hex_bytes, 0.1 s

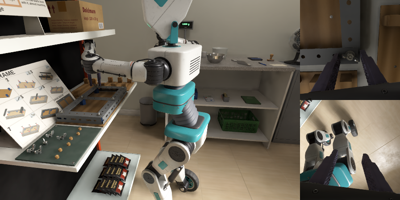R 124 328 1302, 15 96 -25, 86 0 50, 56. L -378 372 1126, 0 100 0, -100 0 3, 47. Base. Camera 435, -1 40 92, 100 1 0

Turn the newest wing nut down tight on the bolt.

8008008008008008008F88008008008007FE7EEF15800800800
